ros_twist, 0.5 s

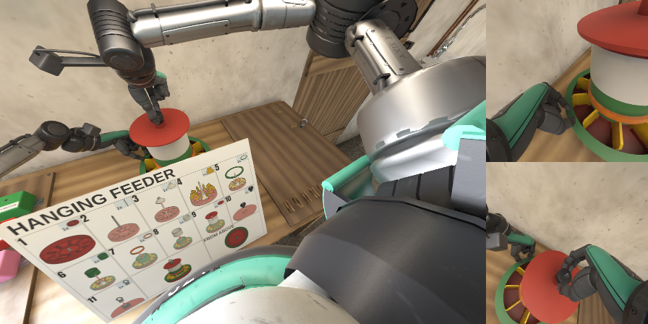R 513 -35 245, 1 1 -100, 99 -16 1, 27, tips 14 23 124, 24 65 125, 7 66 125, -10 43 56, -22 42 51. L 586 60 59, -27 -32 -91, -78 62 2, 5, tips 15 -33 125, 16 -61 125, 6 -44 75, -10 -40 66, -21 -39 60. Base. Head -31 50. Camera 87 -40 518, 50 -33 -80, -52 -85 3

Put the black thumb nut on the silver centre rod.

right_twist: {linear: {x: -0.003, y: -0.002, z: 0.001}, angular: {x: 0.00, y: -0.01, z: -1.54}}
right_gripper: {position: 0.013}
right_thumb: {thumb_x: 0.000, thumb_y: 0.000, thumb_z: 0.000}
right_index: {index_x: 0.000, index_y: 0.000, index_z: 0.000}
right_middle: {middle_x: 0.000, middle_y: 0.000, middle_z: 0.000}
right_ring: {ring_x: 0.000, ring_y: 0.000, ring_z: 0.000}
right_little: {little_x: 0.000, little_y: 0.000, little_z: 0.000}
left_twist: {linear: {x: 0.000, y: 0.000, z: 0.000}, angular: {x: 0.00, y: 0.00, z: 0.00}}
left_gripper: {position: 0.006}
left_thumb: {thumb_x: -0.002, thumb_y: 0.001, thumb_z: -0.002}
left_index: {index_x: 0.000, index_y: 0.000, index_z: 0.000}
left_middle: {middle_x: 0.000, middle_y: 0.000, middle_z: 0.000}
left_ring: {ring_x: 0.000, ring_y: 0.000, ring_z: 0.000}
left_little: {little_x: 0.000, little_y: 0.000, little_z: 0.000}
cmd_vel: {linear: {x: 0.000, y: 0.000}, angular: {z: 0.000}}
head: {pan: 0.00, tilt: 0.00}
